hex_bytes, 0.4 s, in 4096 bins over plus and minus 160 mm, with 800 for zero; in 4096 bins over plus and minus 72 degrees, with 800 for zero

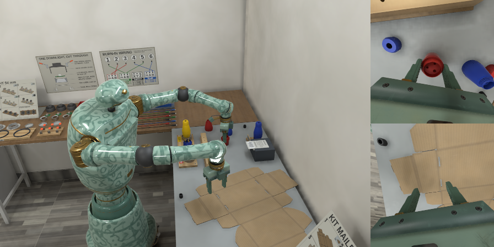R 83 935 1045, 0 100 0, 88 0 48, 66. L 180 1001 1553, 0 100 0, 27 0 96, 50. Base. Camera 1045, -3 49 87, 100 6 0

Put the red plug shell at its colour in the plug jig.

80080080080080080066082D7C36278028068F4A21800800800
